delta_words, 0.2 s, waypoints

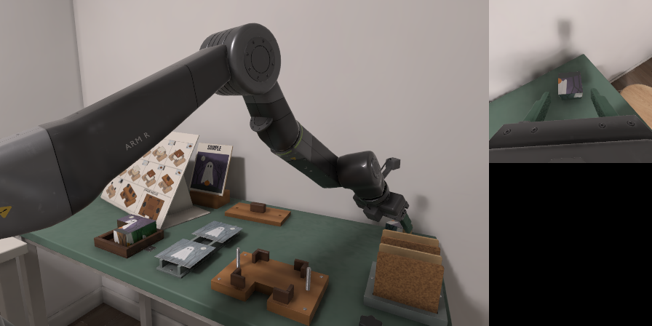R 387 305 717, 59 71 39, 55 0 -83, 72. Base. Camera 366, 0 20 98, 100 -1 0

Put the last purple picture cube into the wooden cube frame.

R right 14 down 16 away 9 tipaway 0 B500500500
